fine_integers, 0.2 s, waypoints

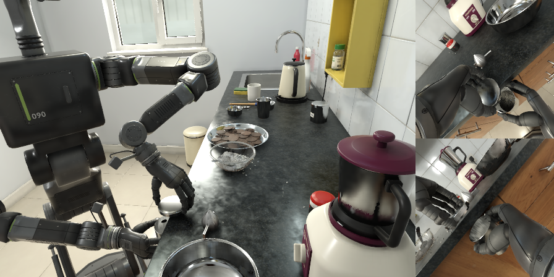R 410 176 853, 3 100 -9, 100 -3 0, 68, tips 14 6 124, 21 88 126, 4 89 125, -12 90 122, -28 89 109. L 417 193 933, 0 -1 -100, -84 -54 0, 72, tips 15 -2 124, 22 -89 125, 4 -89 125, -13 -82 121, -28 -84 109. Camera 980 -40 1410, -76 50 -42, 57 82 -6
41016,17570,85326,-12993,-12578,-11914,6789,1434,568,12436,2065,8797,12551,390,8916,12537,-1206,8955,12160,-2786,8944,10915,41676,19291,93344,27512,-14984,106,7160,1461,-224,12443,2170,-8864,12536,421,-8905,12541,-1275,-8193,12148,-2790,-8366,10890

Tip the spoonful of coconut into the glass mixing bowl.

39312,19311,85308,-12997,-12577,-11922,5297,1452,2775,12247,2030,7605,12550,433,8297,12421,-1206,8655,12160,-2786,8956,10947,41216,21915,93320,27460,-15075,102,5703,1606,-3351,12219,2075,-7070,12433,383,-8029,12466,-1264,-7853,12082,-2789,-8368,10888
